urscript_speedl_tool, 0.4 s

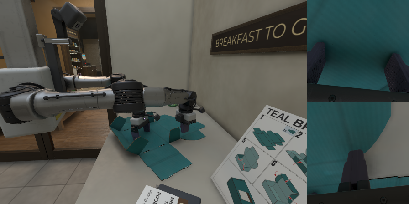R 156 360 650, 0 100 0, 53 0 -85, 0. L -68 391 669, 11 99 -6, -47 0 -88, 93. Base. Camera 408, 0 30 95, 100 2 0

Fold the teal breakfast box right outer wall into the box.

speedl(in_tool([-0.005, -0.001, 0.001, 0.00, 0.00, 0.00]), a=5) # right
rq_move(255) # right
speedl(in_tool([0.000, 0.000, 0.000, 0.00, 0.00, 0.00]), a=5) # left
rq_move(1) # left
set_base([0.000, 0.000, 0.000])
